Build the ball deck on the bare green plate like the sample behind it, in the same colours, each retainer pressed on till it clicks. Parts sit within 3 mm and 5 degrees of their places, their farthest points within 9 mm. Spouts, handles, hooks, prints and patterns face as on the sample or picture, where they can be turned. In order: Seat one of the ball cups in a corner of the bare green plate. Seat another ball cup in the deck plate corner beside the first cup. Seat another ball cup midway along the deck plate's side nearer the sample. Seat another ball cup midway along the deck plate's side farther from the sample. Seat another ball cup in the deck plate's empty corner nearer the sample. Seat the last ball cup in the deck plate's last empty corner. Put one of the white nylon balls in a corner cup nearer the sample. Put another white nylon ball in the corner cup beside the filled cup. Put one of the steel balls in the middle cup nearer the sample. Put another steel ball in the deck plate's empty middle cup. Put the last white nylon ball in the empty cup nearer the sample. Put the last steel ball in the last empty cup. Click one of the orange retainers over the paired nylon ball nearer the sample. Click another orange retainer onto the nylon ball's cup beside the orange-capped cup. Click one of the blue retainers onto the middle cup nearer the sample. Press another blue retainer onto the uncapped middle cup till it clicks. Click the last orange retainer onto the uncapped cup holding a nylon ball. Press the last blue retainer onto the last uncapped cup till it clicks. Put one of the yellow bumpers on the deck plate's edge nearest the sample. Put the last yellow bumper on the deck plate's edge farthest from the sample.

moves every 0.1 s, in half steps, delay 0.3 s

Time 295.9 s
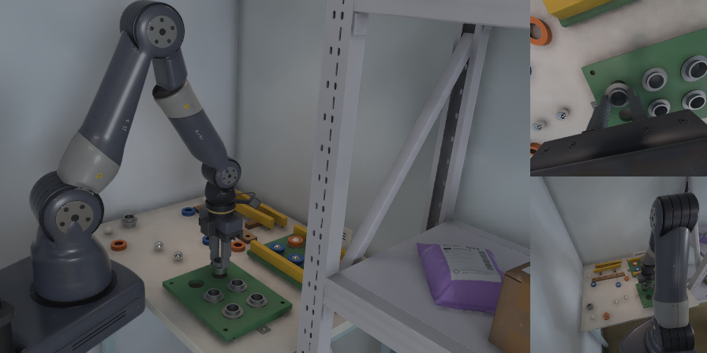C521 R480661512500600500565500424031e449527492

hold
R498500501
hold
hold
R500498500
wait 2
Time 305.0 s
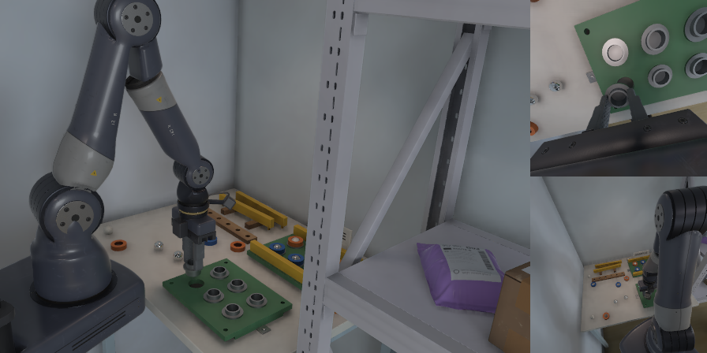C521 R465658504499600501565501424031e440522486

hold
hold
hold
R499500503
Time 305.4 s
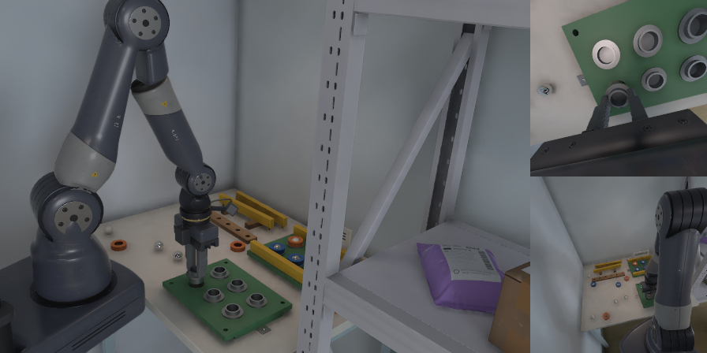C521 R467661502500600500565500424031e443523487

hold
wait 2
R499506498
R499510498
R500512500
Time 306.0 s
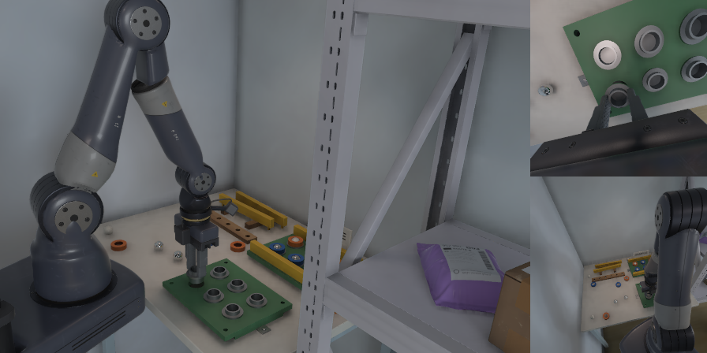C521 R467661502500600500565500424031e443523487

R500510500
R500512500
R501516497
R499516498
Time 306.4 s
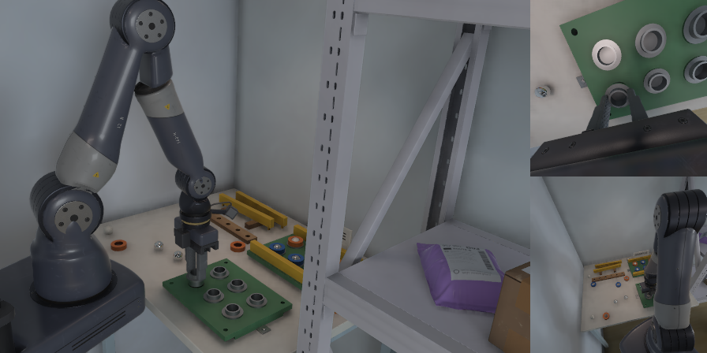C521 R467664502500600500565500424031e445524488

R500514500
R500508500
hold
hold
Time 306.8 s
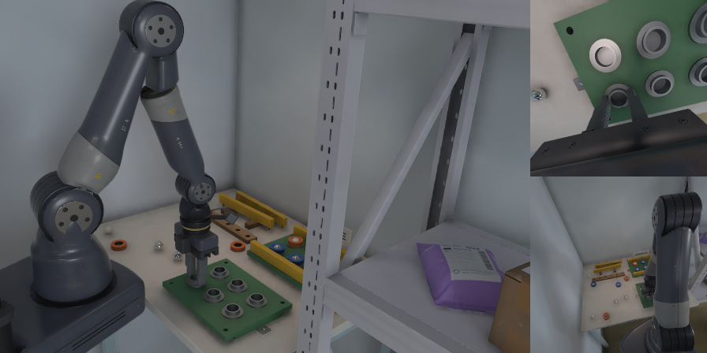C521 R467667502500600500565500424031e449526490

R499502498500500500510
R499502498500500500506
hold
R500500500
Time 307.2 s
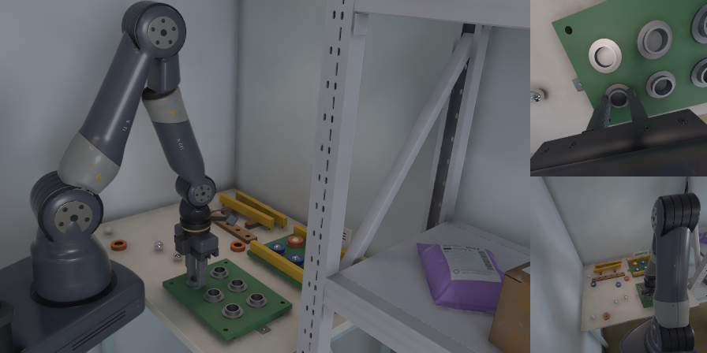C521 R467667502500600500565500424032e450527491

R500490500
R500472500
R489460509
R470460527
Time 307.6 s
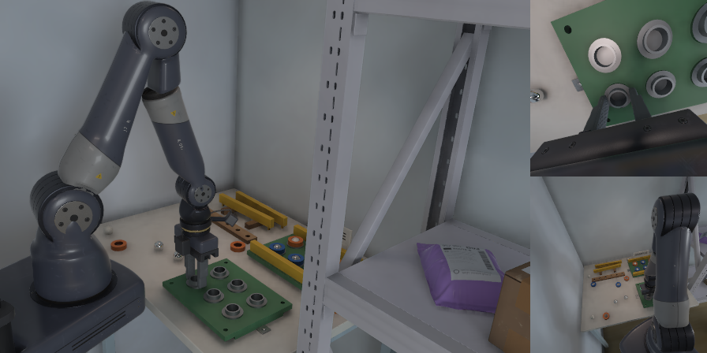C521 R467667502500600500565500424037e450527491

R449472546
R431486566
R420496575
R417500577
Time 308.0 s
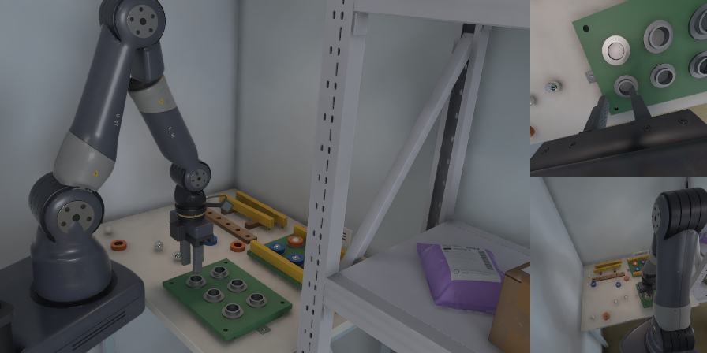C521 R463660506501600500565499424037e441522488

R417500577
R415500578502500503500
R417502577
R418500579
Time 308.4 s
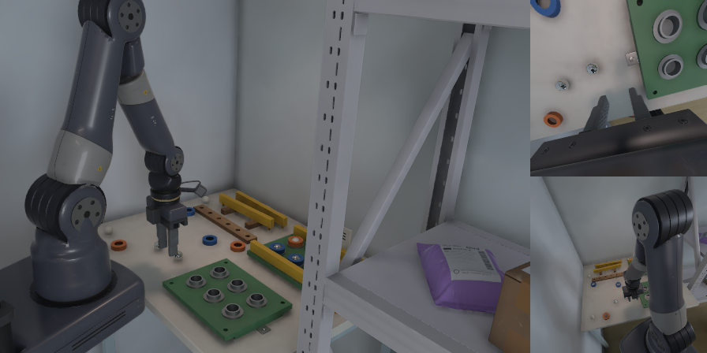C521 R446659522501600499565499424037e430521495

R417500577
R417500577
R419502576
R418502579
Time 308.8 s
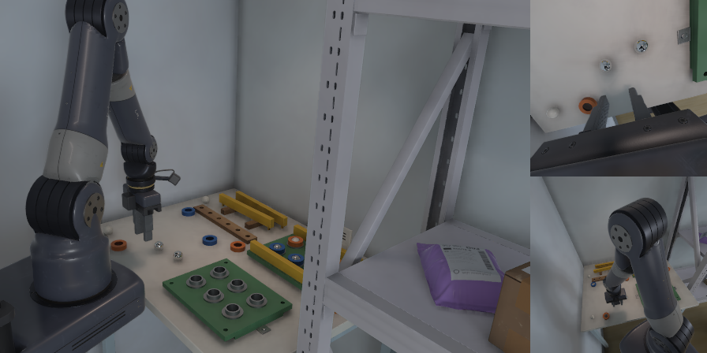C521 R430659537501600499565499424037e421523504

R420504575
R424510570
R440516557
R465518533
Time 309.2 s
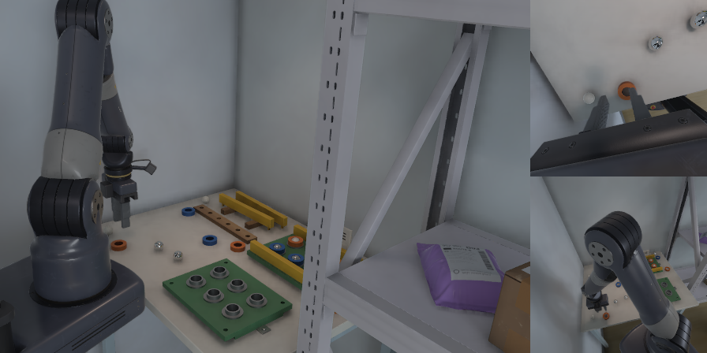C521 R410659556501600499565499424037e412527512

R487514513
hold
hold
R501500497
